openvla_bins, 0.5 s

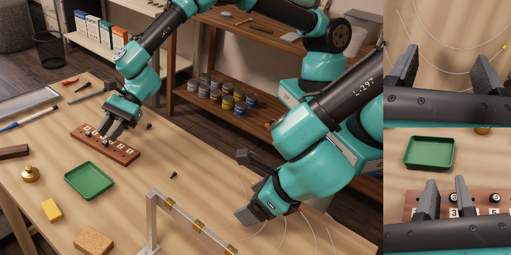R -229 15 837, -48 81 -34, -88 -40 27, 25. L 131 164 661, -48 50 72, 54 -48 69, 77. Camera 599, 6 -79 -61

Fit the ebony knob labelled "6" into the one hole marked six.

149 131 119 161 65 127 68 128 128 128 128 128 128 210
